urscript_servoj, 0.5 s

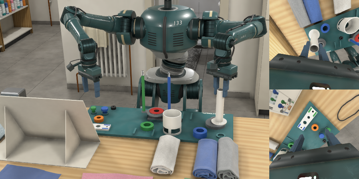R joints 119 43 -126 88 -68 76 -108, 512 -266 166, 0 1 -100, -59 -81 -1, 73. L joints 110 40 -107 71 106 -92 -4, 558 285 215, 0 0 -100, -54 -84 0, 29. Torso joints 414. Base. Camera 2061 303 886, -89 -22 -40, -22 98 -4
servoj([2.0796, 0.7459, -2.1910, 1.5417, -1.1826, 1.3348, -1.8808]) # right
rq_move(86) # right
servoj([1.9221, 0.6997, -1.8649, 1.2413, 1.8439, -1.5970, -0.0663]) # left
rq_move(188) # left
set_torso([0.414])
set_base([0.000, 0.000, 0.0000])

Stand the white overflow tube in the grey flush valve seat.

servoj([2.0791, 0.7447, -2.1908, 1.5406, -1.1824, 1.3347, -1.8809]) # right
servoj([1.9587, 0.4743, -1.8186, 1.1683, 1.9145, -1.6452, 0.0007]) # left
rq_move(255) # left
